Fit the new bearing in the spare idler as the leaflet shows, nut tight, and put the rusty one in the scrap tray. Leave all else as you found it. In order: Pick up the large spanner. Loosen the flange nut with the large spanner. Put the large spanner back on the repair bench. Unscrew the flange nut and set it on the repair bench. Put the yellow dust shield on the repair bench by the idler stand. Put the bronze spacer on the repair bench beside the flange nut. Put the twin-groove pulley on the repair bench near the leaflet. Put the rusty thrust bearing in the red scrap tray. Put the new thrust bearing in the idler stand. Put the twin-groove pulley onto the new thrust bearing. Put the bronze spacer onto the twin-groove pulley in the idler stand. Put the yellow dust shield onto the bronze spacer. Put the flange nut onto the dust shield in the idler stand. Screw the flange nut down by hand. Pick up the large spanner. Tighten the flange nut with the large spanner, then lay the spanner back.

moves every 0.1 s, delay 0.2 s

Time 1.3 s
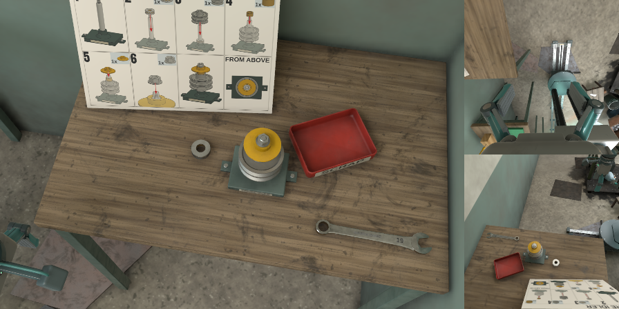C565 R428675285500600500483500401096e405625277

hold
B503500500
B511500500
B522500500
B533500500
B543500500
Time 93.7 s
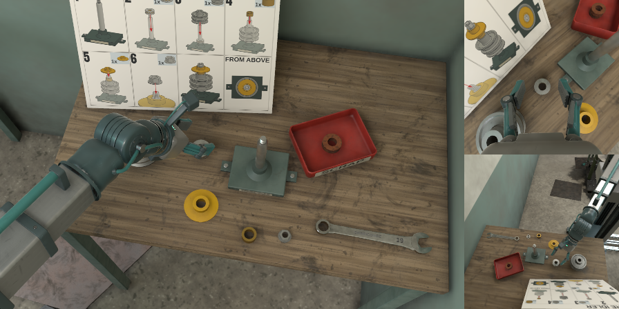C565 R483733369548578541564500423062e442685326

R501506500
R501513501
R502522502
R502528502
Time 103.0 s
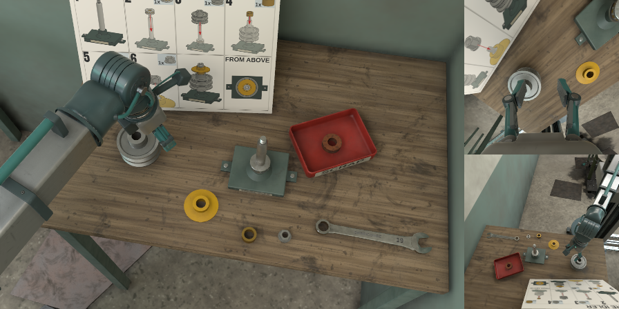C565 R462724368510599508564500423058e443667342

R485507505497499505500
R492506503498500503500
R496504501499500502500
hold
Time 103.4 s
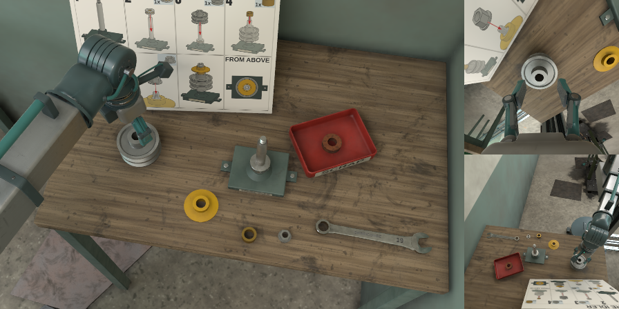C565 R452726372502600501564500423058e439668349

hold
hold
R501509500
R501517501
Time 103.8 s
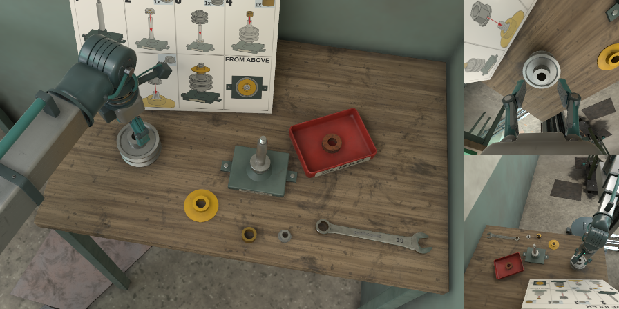C565 R451727372500600500564500423058e439669350

R500524501
R500524500
R500519500
R500513500
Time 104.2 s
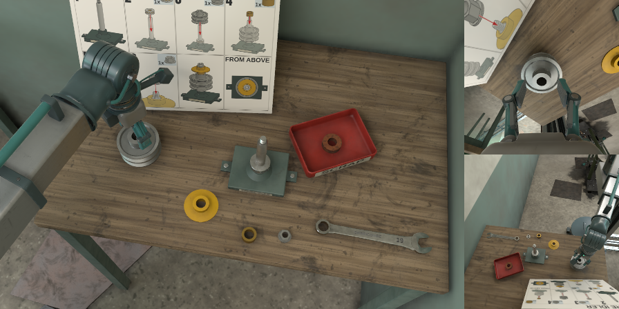C565 R451732372500600500564500423058e440673350

R500507500
hold
hold
R500500500500500500470
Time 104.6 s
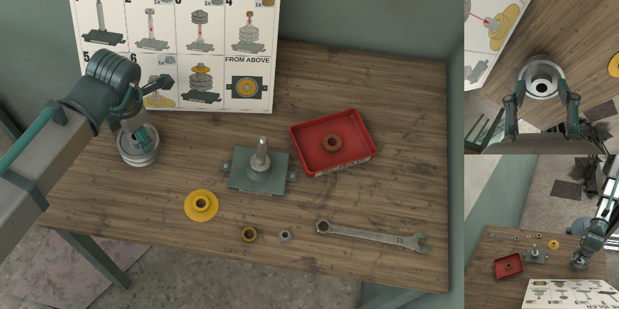C565 R451737372500600500564500423058e440678350

hold
hold
hold
hold
hold
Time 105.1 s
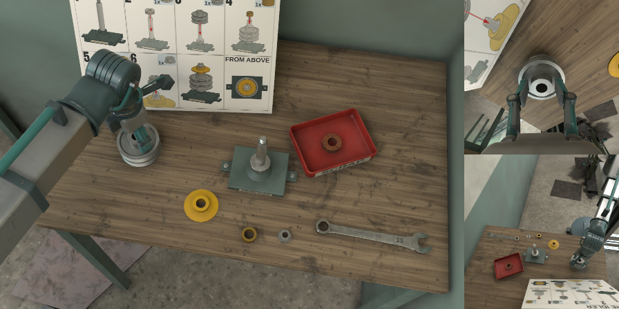C565 R451737372500600500564500423043e439678350

hold
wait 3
R500494500
R502487500
R511474498
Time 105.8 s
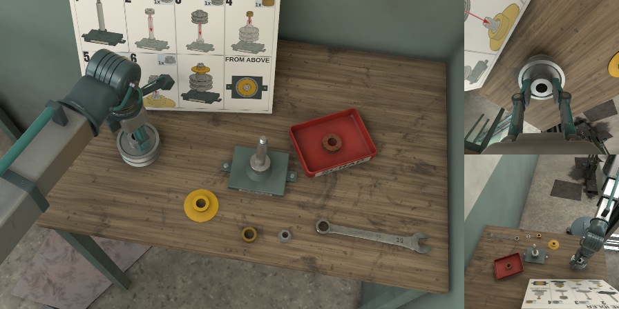C565 R451737372500600500564500423036e439678350

R523462495
R536453492
R546450490
R552451489
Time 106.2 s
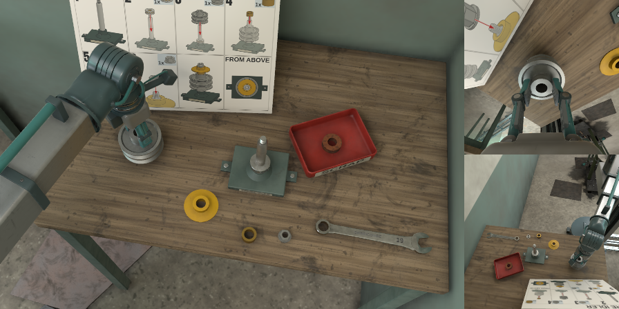C565 R455730371500600500564500423036e442672350

R555453488
R556454488
R557455488
R558457487
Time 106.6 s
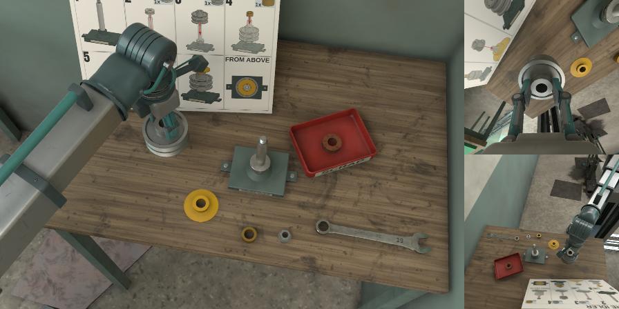C565 R471714368499600500564501423036e457658347

R560459487
R561463487
R561466487
R557475488
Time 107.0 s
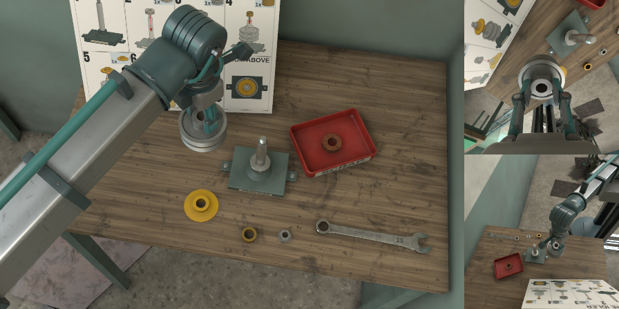C565 R490700363499600500564501423036e474646344

R549484489
R536496492
R523504495
R512507497
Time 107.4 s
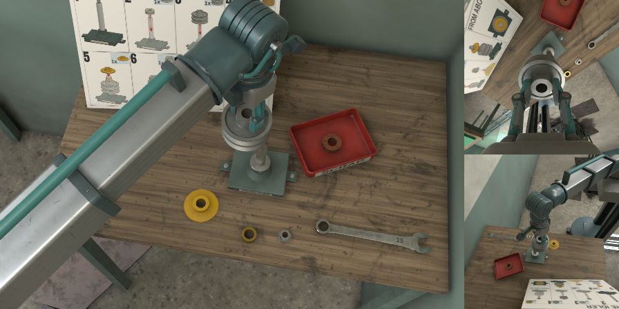C565 R510691359499600500564501423036e492638342

R505506498
R501503499
hold
hold
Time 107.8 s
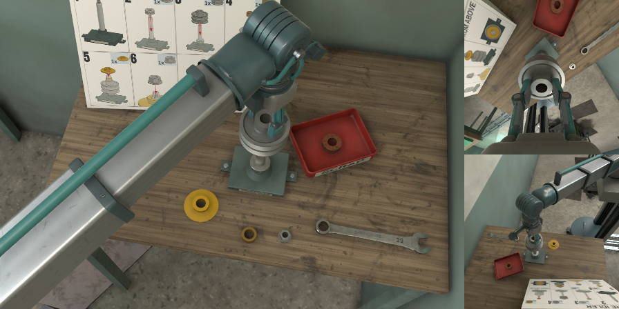C565 R516693358500600500564500423036e498640341

hold
R500504500
R499511500
R499516500
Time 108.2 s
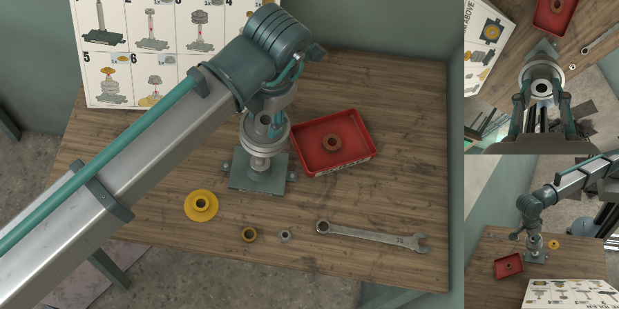C565 R516694358500600500564500423036e498640341

R499516500
R500515500
R500516499
R500522500
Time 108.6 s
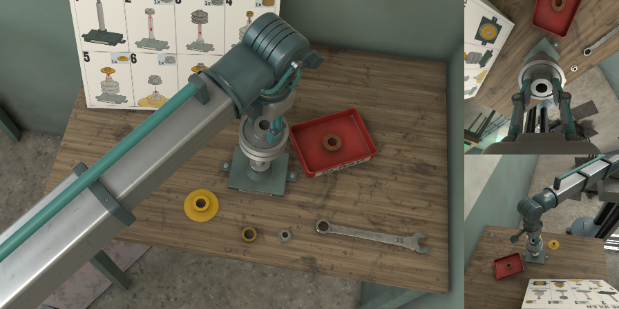C565 R516700358500600500564500423036e498645341

R500530500
R500537500
R500539500
R500534500
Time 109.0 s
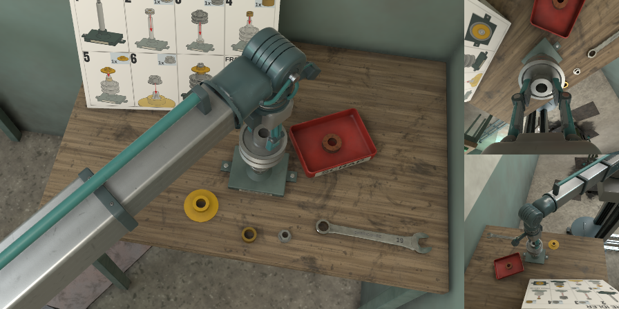C565 R516708358500600500564500423036e498652341

R500527500
R500519500
R500512500
R499505500
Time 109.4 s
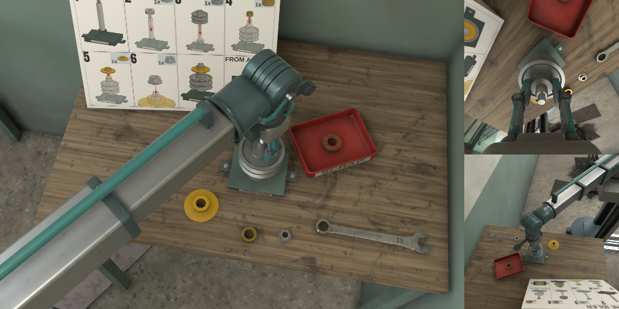C565 R516720358500600500564500423036e498663341

hold
hold
R500499500
hold
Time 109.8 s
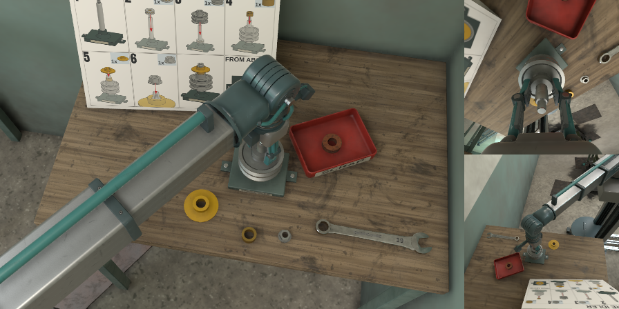C565 R516723358500600500564500423036e498666341

hold
R500500500500500500521
hold
hold
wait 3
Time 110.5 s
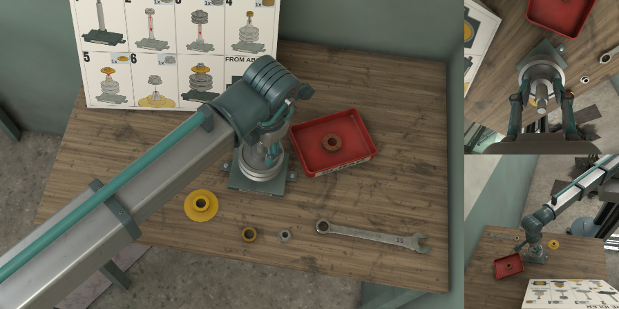C565 R516723358500600500564500423048e498666341

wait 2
R500493500
R498484498
R492473490
R485469480
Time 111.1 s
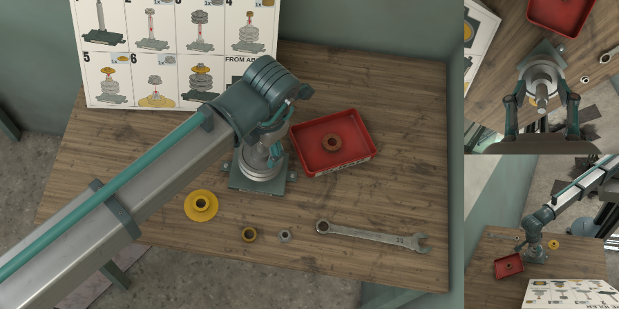C565 R516723358500600500564500423058e498666341

R480475464
R480488452
R485508446
R492526446500500500492
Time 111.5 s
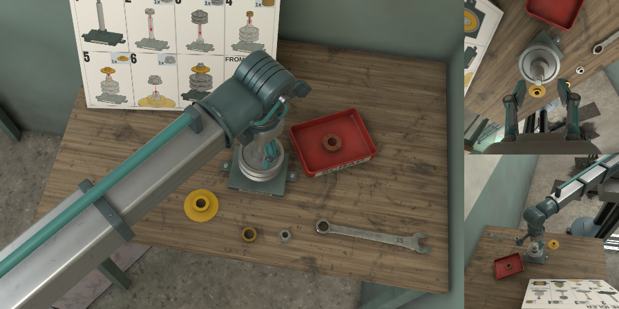C565 R512714352500600500564500423058e494658335

R499541450
R503548456
R504547465
R504542473
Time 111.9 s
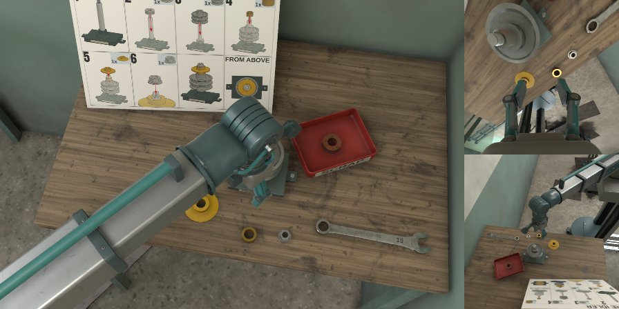C565 R508719334500600501564501423057e489663318

R504532482
R503524488
R502516493
R501511497
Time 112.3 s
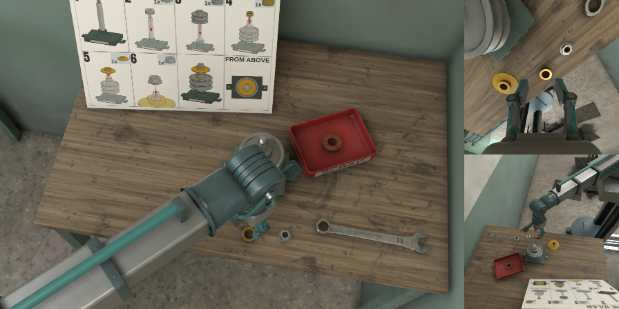C565 R509734324500600501564501423050e489676309

R500506499
hold
hold
hold
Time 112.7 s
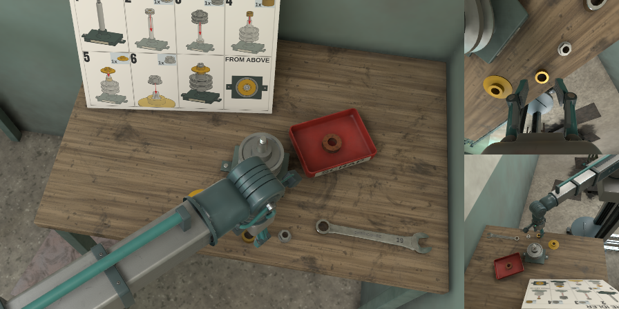C565 R510739322500600500564500423050e490679308

R500507500
R500515500
R500520500
R500520500
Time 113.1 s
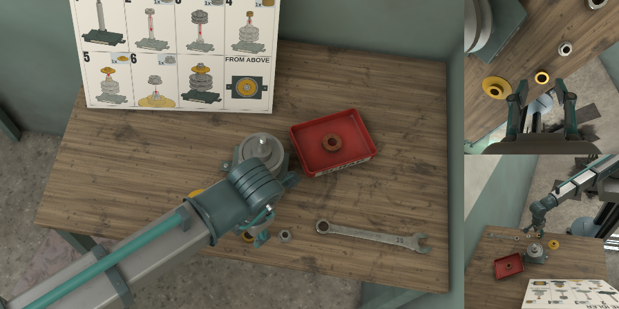C565 R510740322500600500564500423049e490680308

R501515500
R501511500
R500506500
R500503500
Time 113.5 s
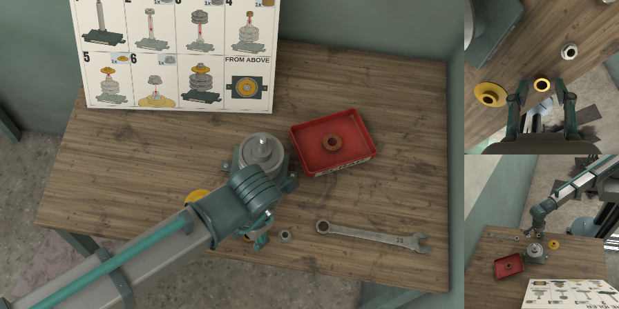C565 R510746322500600500564500423050e490686308

hold
R500500500500500500474
hold
hold
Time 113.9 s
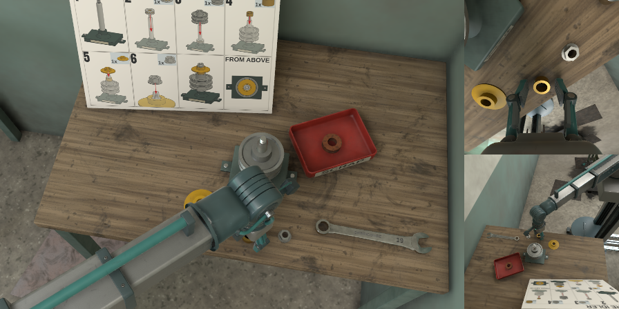C565 R510747322500600500564500423050e490687308

hold
hold
hold
hold
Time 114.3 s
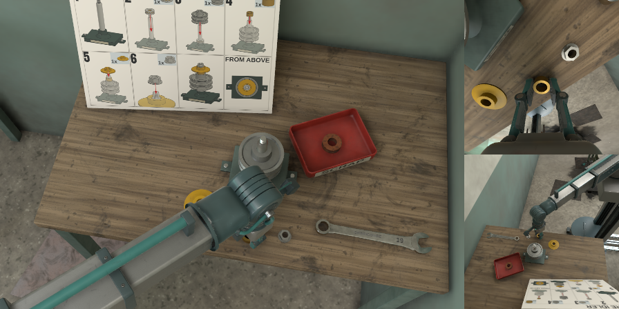C565 R510747322500600500564500423029e490687308

hold
R500494500
R500486500
R500469503
R501453507
R502441515
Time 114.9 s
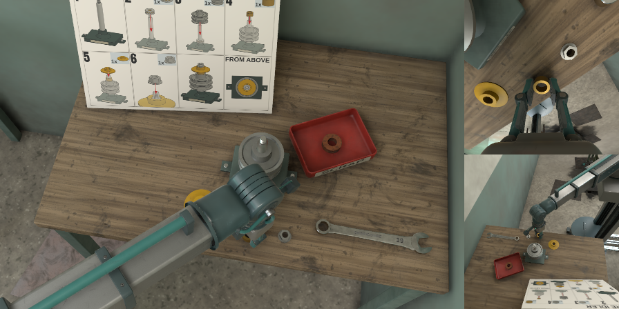C565 R510745322500600500564500423029e490685308

R504437523
R506439533
R507443541
R508448548
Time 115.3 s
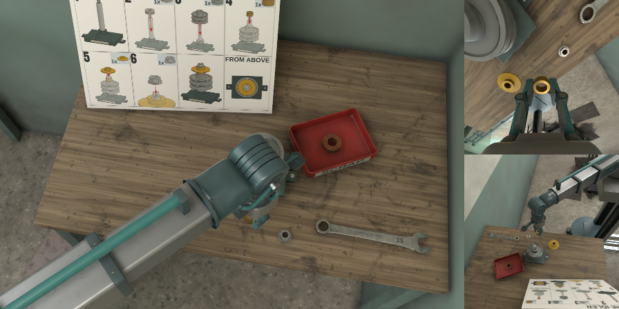C565 R511725327500600500564500423029e490670311

R508454552
R508464552
R508474549
R506485539
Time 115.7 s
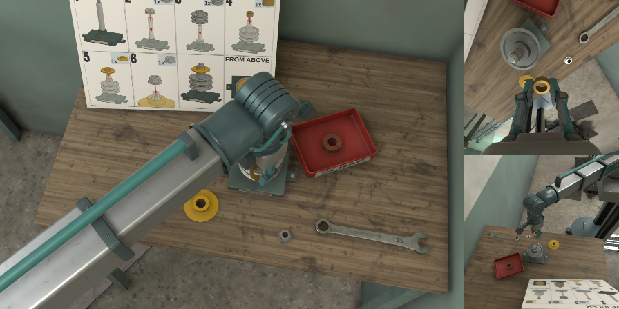C565 R514708343500600500564500423029e494655325

R505495529500500500500
R503502517
R501505510
hold
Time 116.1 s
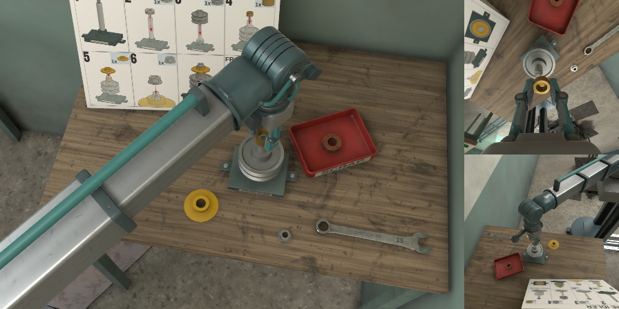C565 R516703356500600500564500423029e497649339

hold
hold
hold
R500507500
R500514500
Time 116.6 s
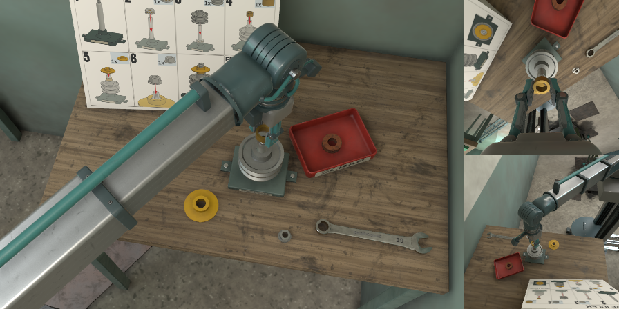C565 R516705358500600500564500423029e498650341

R500518500
R500518500
R500516499
R500517499
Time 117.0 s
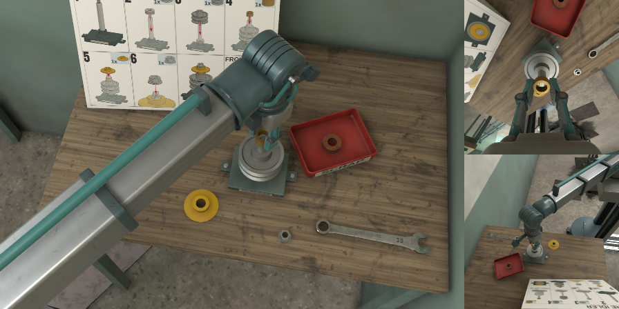C565 R516709358500600500564500423029e498653341

R500517500
R500516500
R500513500
R500511500
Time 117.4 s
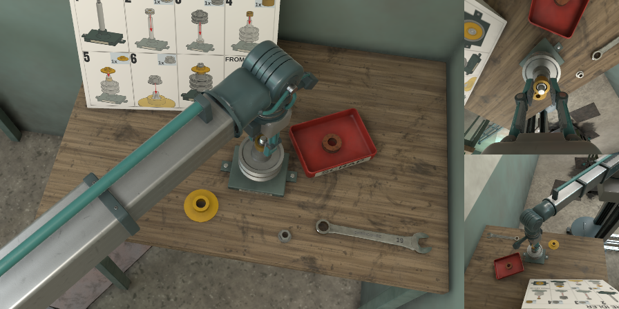C565 R516715358500600500564500423029e498658341

R500507500
hold
hold
hold
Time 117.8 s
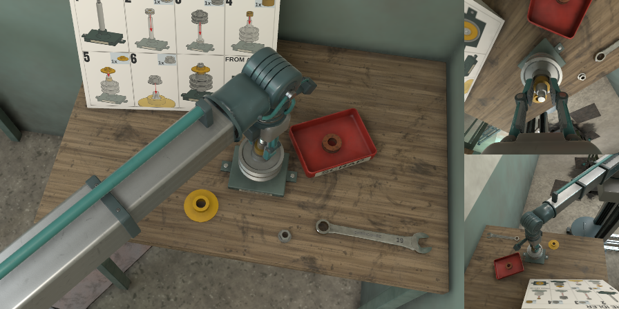C565 R516718358500600500564500423029e498662341

R500500500500500500521
hold
hold
hold
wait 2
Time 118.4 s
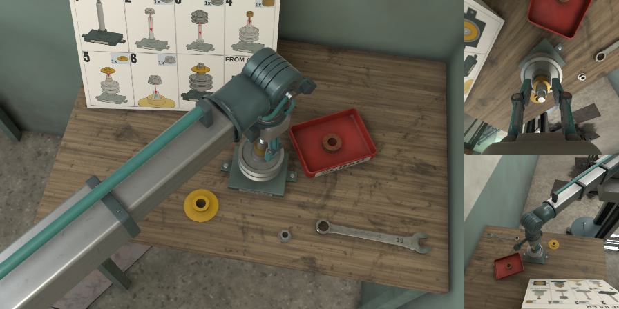C565 R516718358500600500564500423044e498662341

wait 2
R500493500500500500504
R499486499
R493485495
R485492490
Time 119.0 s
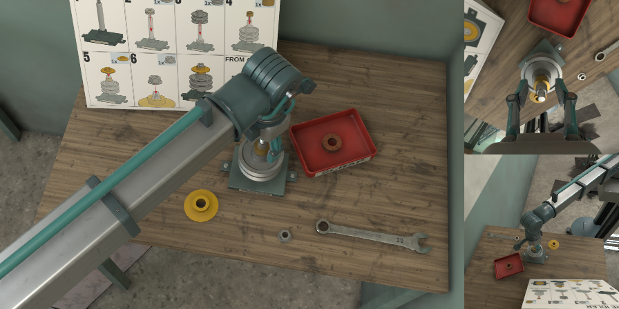C565 R516717358500600500564500423053e498661341

R473505483
R463517477
R457527473
R455532472
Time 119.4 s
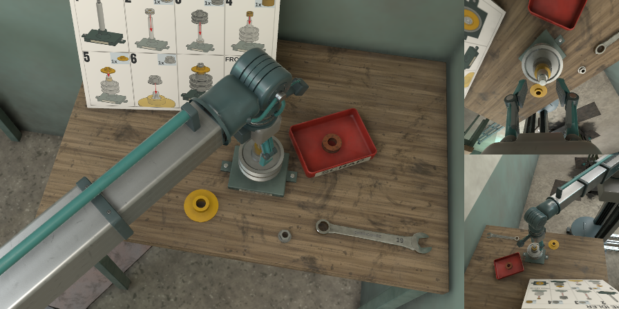C565 R510715354500600500564500423054e494659338

R457535472
R460535474
R466532478
R473528483
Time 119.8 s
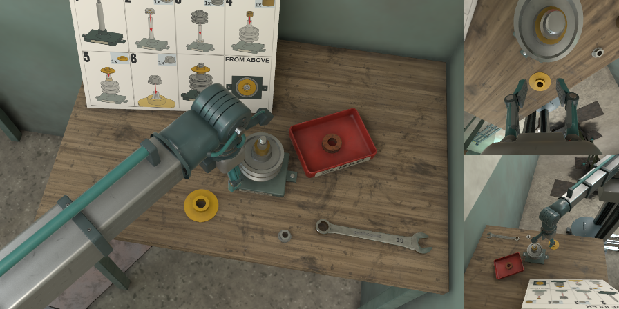C565 R495726345500600500564500423054e479667329

R482522489
R488517493
R494513496
R497509498
